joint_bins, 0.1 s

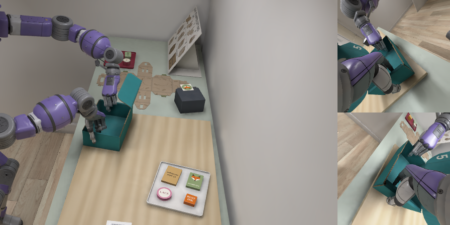R joints 87 33 -64 85 72 -71 -41, 573 -107 59, 19 -26 -95, 17 96 -23, 25, tips 15 19 124, 15 75 126, 6 44 74, -10 40 66. L joints 106 32 -91 63 118 -61 -79, 599 104 70, 17 1 -99, 12 99 3, 24, tips 15 -19 124, 16 -75 125, 6 -43 74, -10 -41 66. Torso joints 443. Base. Camera 794 -1258 1038, 4 81 -58, 99 3 10

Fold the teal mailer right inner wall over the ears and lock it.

128 128 127 129 126 128 130 66 128 128 128 128 128 128 128 128 128 128 128 128 128 128 128 128 128 128 128 68 128 128 128 128 128 128 128 128 128 128 128 128 128 128 128 128
